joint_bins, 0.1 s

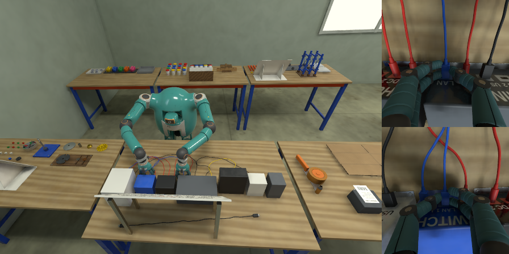R joints 91 35 -74 57 91 -84 -52, 597 -123 909, 0 4 -100, -3 100 4, 9, tips 0 -14 144, 12 13 145, -12 12 146. L joints 88 35 -66 59 83 -87 -52, 598 121 909, 2 -4 -100, 5 100 -4, 10, tips 0 14 144, 12 -13 146, -12 -12 146. Torso joints 475. Base. Camera 1346 267 1966, -78 -7 -63, -6 100 -4

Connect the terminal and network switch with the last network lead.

128 128 128 128 128 128 128 0 128 128 128 128 128 128 128 128 128 128 128 128 128 128 128 128 0 128 128 128 128 128 128 128 128 128 128 128 128 128
